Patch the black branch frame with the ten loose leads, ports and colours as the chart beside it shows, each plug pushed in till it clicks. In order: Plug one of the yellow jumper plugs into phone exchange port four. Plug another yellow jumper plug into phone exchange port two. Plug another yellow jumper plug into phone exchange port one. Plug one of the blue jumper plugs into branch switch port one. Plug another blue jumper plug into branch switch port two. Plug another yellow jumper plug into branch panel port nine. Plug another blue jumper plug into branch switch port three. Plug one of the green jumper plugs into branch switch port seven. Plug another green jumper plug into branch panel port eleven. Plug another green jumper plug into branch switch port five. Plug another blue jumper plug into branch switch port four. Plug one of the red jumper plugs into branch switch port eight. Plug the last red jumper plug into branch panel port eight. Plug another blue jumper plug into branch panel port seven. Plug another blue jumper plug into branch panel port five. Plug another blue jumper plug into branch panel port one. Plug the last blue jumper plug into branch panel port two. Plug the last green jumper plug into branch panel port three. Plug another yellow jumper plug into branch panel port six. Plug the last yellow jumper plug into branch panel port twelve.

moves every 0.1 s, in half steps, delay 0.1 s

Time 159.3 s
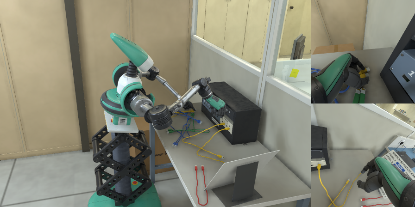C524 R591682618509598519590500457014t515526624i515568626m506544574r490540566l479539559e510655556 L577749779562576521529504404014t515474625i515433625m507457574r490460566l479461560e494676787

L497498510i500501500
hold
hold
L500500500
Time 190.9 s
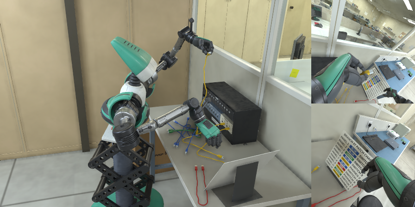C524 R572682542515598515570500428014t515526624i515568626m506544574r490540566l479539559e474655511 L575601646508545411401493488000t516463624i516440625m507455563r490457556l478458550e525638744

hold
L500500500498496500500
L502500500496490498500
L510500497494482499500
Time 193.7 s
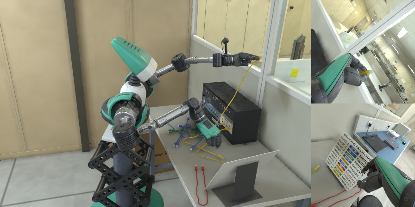C524 R572682542515598515570500428014t515526624i515568626m506544574r490540566l479539559e474655511 L638605632596503471471493405000t515463624i516440625m507455563r490457556l478458550e541627688

hold
hold
hold
hold
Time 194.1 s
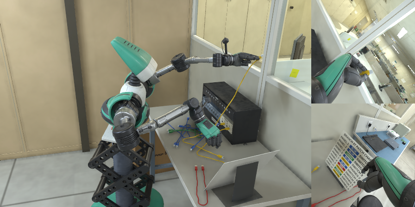C524 R572682542515598515570500428014t515526624i515568626m506544574r490540566l479539559e474655511 L638605632596503471471493405000t515463624i516440625m507455563r490457556l478458550e541627688

hold
hold
hold
hold
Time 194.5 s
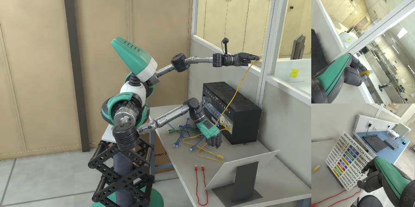C524 R572682542515598515570500428014t515526624i515568626m506544574r490540566l479539559e474655511 L638605632596503471471493405000t515463624i516440625m507455563r490457556l478458550e541627688

L490506505500496502500
L479516508500494504500
L459532512501490508500t504478491
L443546513501488512500e496490524
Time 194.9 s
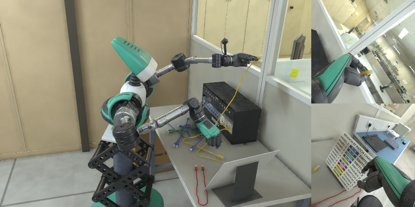C524 R572682542515598515570500428014t515526624i515568626m506544574r490540566l479539559e474655511 L636606633596504473473492404000t515463624i516440625m507455563r490457556l478458550e541627689

L429560515501484514500e490484525
L421570517503480516500e486478519
L417578520504480518500e485478515
L419582518502480518500e483474508
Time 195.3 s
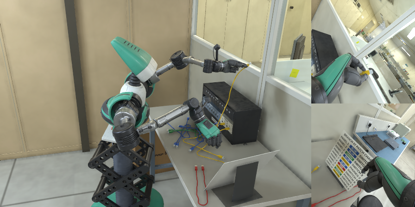C524 R572682542515598515570501428014t515526624i515568626m506544574r490540566l479539559e474655511 L623618636598513483484492402000t515463624i516440625m507455563r490457556l478458550e540624694

L423590517501482516500e476466498
L427594519501482516500e469458489
L429598519500482516500e468460481
L429600519500482516500e473468474
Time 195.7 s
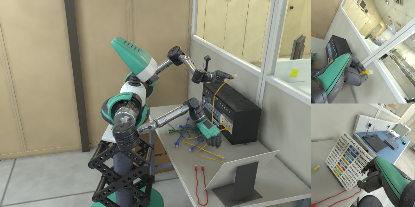C524 R572682542515598515570501428014t515526624i515568626m506544574r490540566l479539559e474655511 L607637641597523495497492400000t515463624i516440625m507455563r490457556l478458550e535617695

L429602519500482516500e485484473
L431602518500482516500e489490471
L436602520498482518500e502504474
L442600526498484518500e504508478
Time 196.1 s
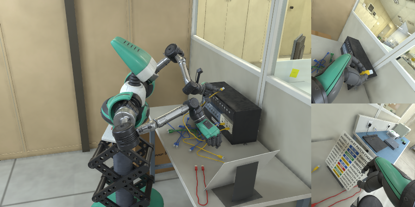C524 R572682542515598515570501428014t515526624i515568626m506544574r490540566l479539559e474655511 L592658645594533506509492401000t515463624i516440625m507455563r490457556l478458550e531613690

L457600536498486518500e507510487
L476598546498488520500e516518504
L498594560496490524500e525526528
L515592571494492527500e533538553
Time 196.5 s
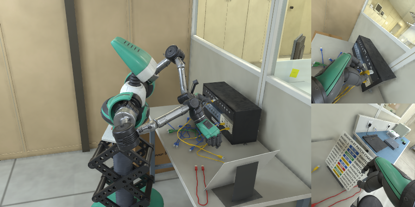C524 R572682542515598515570500428014t515526624i515568626m506544574r490540566l479539559e474655511 L583679652589544515520493402000t515463624i516440625m507455563r490457556l478458550e533615688

L525590578494494527500e534546565
L528590580494496527500e526542564
L528590580494496527500
L527588576494496525500
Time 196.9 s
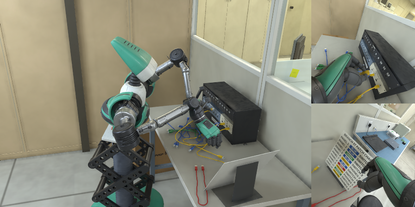C524 R572682542515598515570500428014t515526624i515568626m506544574r490540566l479539559e474655511 L587699668578560517526494404000t515463624i516440625m507455563r490457556l478458550e539623700

L530582567494496523500
L535578557496496520500e518552539
L540572544496498516500e520566540
L541566530497498512500e521574536
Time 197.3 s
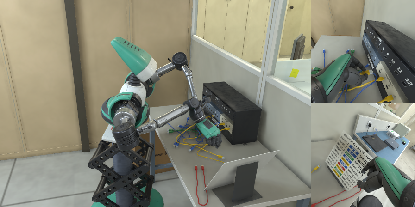C524 R572682542515598515570500428014t515526624i515568626m506544574r490540566l479539559e474655511 L593717682567573517530495405000t515463624i516440625m507455563r490457556l478458550e543632709

L538554519497498508500e516560517
L533544511499498506500e513550507
L527528506498500504500e508536503
L514518505e505526506
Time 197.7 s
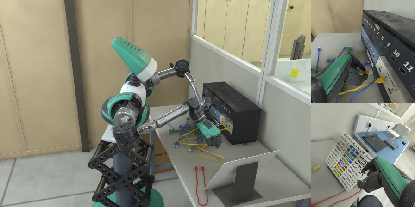C524 R572682542515598515570500428014t515526624i515568626m506544574r490540566l479539559e474655511 L601729687561578516532495405000t515463624i516440625m507455563r490457556l478458550e546646714

L506508501e502516504
Le500504502
hold
hold
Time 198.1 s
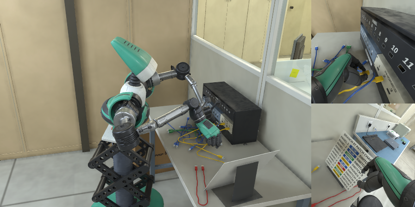C524 R572682542515598515570500428014t515526624i515568626m506544574r490540566l479539559e474655511 L603732687560579516532495405000t515463624i516440625m507455563r490457556l478458550e547649714

hold
hold
L504496502504500502500
L506492503506502501500
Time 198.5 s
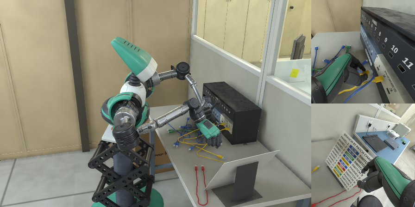C524 R572682542515598515570500428014t515526624i515568626m506544574r490540566l479539559e474655511 L603732687560578516532495405000t515463624i516440625m507455563r490457556l478458550e547649714

L508492503508502499500
L508492503508502499500
L509492505510502499500
L509492505508502499500
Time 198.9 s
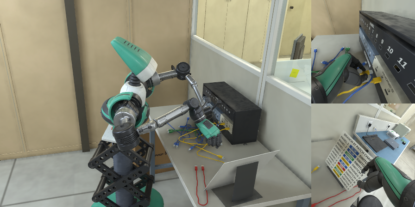C524 R572682542515598515570500428014t515526624i515568626m506544574r490540566l479539559e474655511 L604731688560578519530500405000t515463624i516440625m507455563r490457556l478458550e547649713

L510494503506502499500
L510496503
L510498503
L510500503
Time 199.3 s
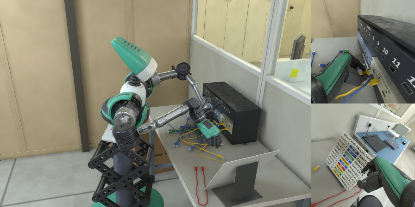C524 R572682542515598515570500428014t515526624i515568626m506544574r490540566l479539559e474655511 L606729689560577522529504404000t515463624i516440625m507455563r490457556l478458550e548649711

L508500501
L508500501
L508500503
L510500503
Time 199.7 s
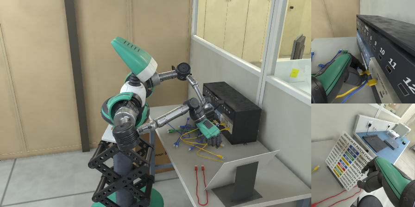C524 R572682542515598515570500428014t515526624i515568626m506544574r490540566l479539559e474655511 L608730689560577522529504404000t515463624i516440625m507455563r490457556l478458550e548649711

hold
hold
hold
L512500503496496498500
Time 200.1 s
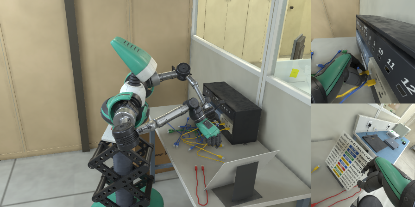C524 R572682542515598515570500428014t515526624i515568626m506544574r490540566l479539559e474655511 L609730690560577522529504404000t514463624i516440625m507455563r490457556l478458550e548649711

L520500502494492499500t504472487i505528486
L524500502492490497500t504471486i505530485
L528500503492490497500i506530485
L530502503492492497500t506472487
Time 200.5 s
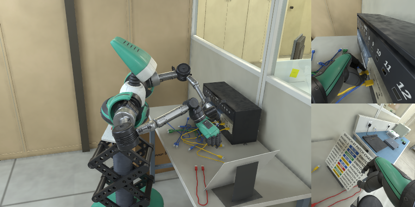C524 R571682542515598515570500428014t515526624i515568626m506544574r490540566l479539559e474655511 L611729690560577522534501406000t512462623i516440625m507455563r490457556l478458550e548650710

L530504503494494497500
L524506502496496496500
L524506504496496496500
hold
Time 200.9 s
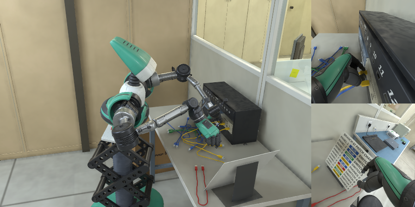C524 R571682542515598515570500428014t515526624i515568626m506544574r490540566l479539559e474655511 L613729690559577523539497408000t509459622i515438625m507455563r490457556l478458550e548651710

L522506504
hold
hold
L510506501t509478491i505528488
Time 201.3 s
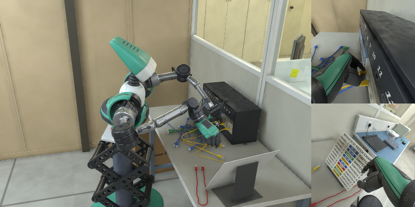C524 R571682542515598515570500428014t515526624i515568626m506544574r490540566l479539559e474655511 L613729690559577523541496409000t507459621i515438625m507455563r490457556l478458550e549652709

L502506500t504491497i502512496
L502506500t499500500i499500500
Lt499501500i499499500
Lt500502500i500499500
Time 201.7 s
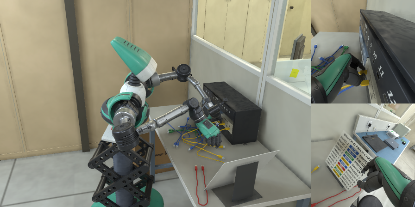C524 R572682542515598515570500428014t515526624i515568626m506544574r490540566l479539559e474655511 L613729690560577522540495409000t508459622i515436626m507455563r490457556l478458550e548651710

Lt500502500i500499500
Lt500504500i500498499
Lt500505500
hold
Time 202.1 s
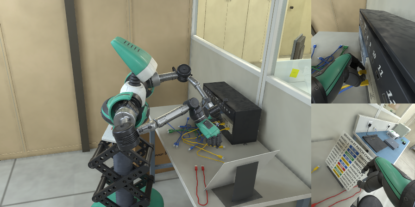C524 R572682542515598515570500428014t515526624i515568626m506544574r490540566l479539559e474655511 L613730690560577522540495408001t507460621i515434626m507455563r490457556l478458550e548651710

Lt500506501
Lt500506501i500501500
Lt499507501
hold
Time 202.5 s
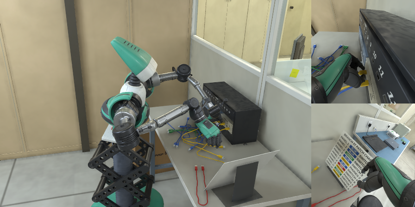C524 R572682542515598515570500428014t515526624i515568626m506544574r490540566l479539559e474655511 L613730690560577522540495408003t508462621i515433625m506455563r490457556l478458550e548651710

Lt499507502
hold
L500500496t499507502
L495494494
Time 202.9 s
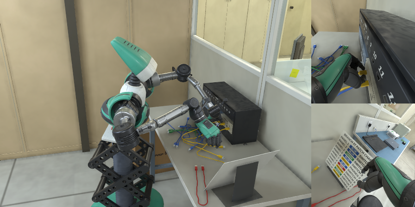C524 R572682542515598515570500428014t515526624i515568626m506544574r490540566l479539559e474655511 L613730690560577522540495408004t508464621i515434625m507455563r490457556l478458550e548651710

L491486493t498506502
L481472492500504502500
L475462492500508502500
L474450500499518506500t499502500
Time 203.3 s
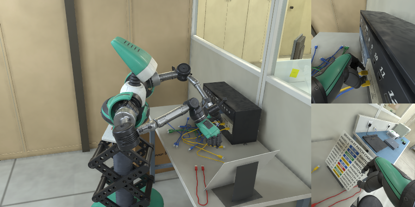C524 R572682542515598515570500428014t515526624i515568626m506544574r490540566l479539559e474655511 L611727689560577521539495408008t507467623i515434625m507455563r490457556l478458550e548649711

L477444512499528510500t504503500i500499500m500501505r500502504l500501504
L484444524499540514500t506503501m500500506r500501503l500501503
L489446531500550518500t507503501m500501508r500502507l501502506e450476587
L489446535500556520500r500501504l500501502e441490596
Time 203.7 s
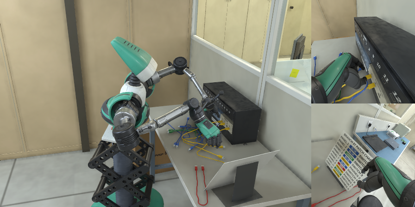C524 R572682542515598515570501428014t515526624i515568626m506544574r490540566l479539559e474655511 L607716690558581509521496402012t510471623i515433625m507456567r490458558l478459553e542641722

L487444535502556520500m500501504r500500504l501502503e433508601
L481442538506558520500t502501500m500500502r500500502l501501503e426512593
L475442538508558519500m500500502r500500502e422526590
L470440539508558517500r500500502
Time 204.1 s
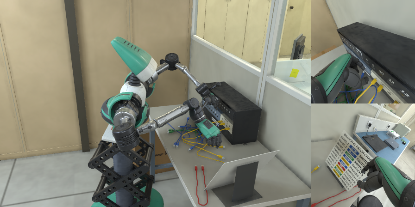C524 R572682542515598515570501428014t515526624i515568626m506544574r490540566l479539559e474655511 L603705697545589489481498402013t514473624i515432625m507457573r490459563l479461557e528641742

L466440543510558517500r500500501l500499501
L462440546513558515500r500501501
L460440546513558515500r500501501
L462444542513552513500
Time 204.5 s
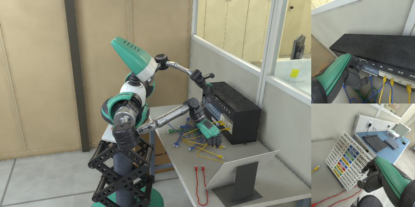C524 R572682542515598515570501428014t515526624i515568626m506544574r490540566l479539559e474655511 L596693705527594481443499418014t515474624i515432625m507457574r490459565l479461559e511647757

L467452537513544511500
L477466528511532507500
L484478520507522505500
hold
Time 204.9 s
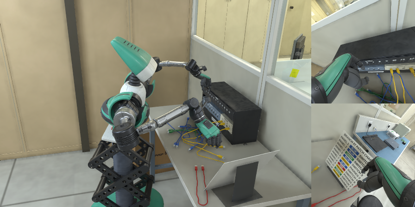C524 R572682542515598515570500428014t515526624i515568626m506544574r490540566l479539559e474655511 L589683713514597482420500440014t515474624i515432625m507457574r490460566l479461559e499653763

L498496502
hold
hold
B500502503
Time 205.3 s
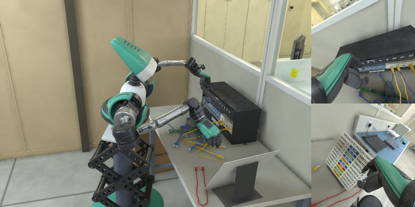C524 R572682542515598515570500428014t515526624i515568626m506544574r490540566l479539559e474655511 L588682714512598483418500443014t515474624i515432625m507457574r490460566l479461559e498654764

B499509513
B498518528
B497527543
B496535556
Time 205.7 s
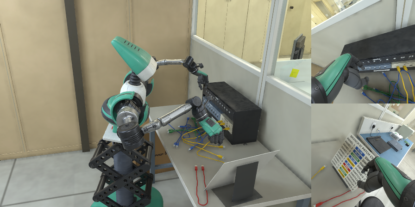C524 R577682552514598516574501432014t515526624i515568626m506544574r490540566l479539559e479655515 L583681725513598484421500439014t515474624i515432625m507457574r490460566l479461559e493654769

L498502508 B494542566
B493546572
B493548575
B493548576
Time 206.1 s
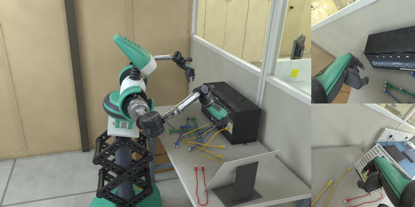C524 R590682595511598518585501448014t515526624i515568626m506544574r490540566l479539559e500655538 L563682766515598486434500425014t515474624i515432625m507457574r490460566l479461559e468654789

B493546573
B494542566
B495536556
B497528544
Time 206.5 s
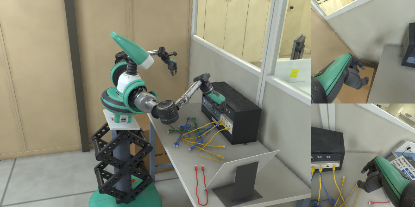C524 R595682641507598520594500466014t515526624i515568626m506544574r490540566l479539559e519655567 L534682803518598489450500413014t515474624i515432625m507457574r490460566l479461559e436654807

B498519529
L503496493502502501500 B499509513
hold
hold
